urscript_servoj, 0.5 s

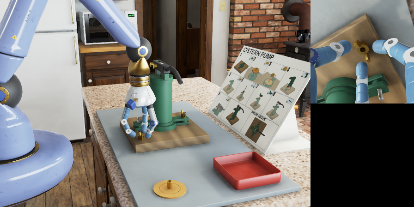R joints -6 19 -2 121 0 39 -116, 439 25 974, 0 -1 -100, -49 87 0, 33, tips 0 -26 146, 22 12 146, -20 11 145. Torso joints 587. Base. Camera 193 -940 1377, 28 91 -30, 96 -29 -2
servoj([-0.0974, 0.3385, -0.0312, 2.1178, 0.0080, 0.6848, -2.0246])
rq_move(196)
set_thumb([0.000, -0.026, 0.146])
set_index([0.022, 0.012, 0.146])
set_middle([-0.020, 0.011, 0.145])
set_torso([0.587])
set_base([0.000, 0.000, 0.0000])

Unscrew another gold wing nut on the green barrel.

servoj([-0.1594, 0.0856, -0.0905, 2.0694, 0.0118, 0.9452, -1.5193])
rq_move(148)
set_thumb([0.000, -0.038, 0.147])
set_index([0.033, 0.019, 0.147])
set_middle([-0.033, 0.019, 0.146])
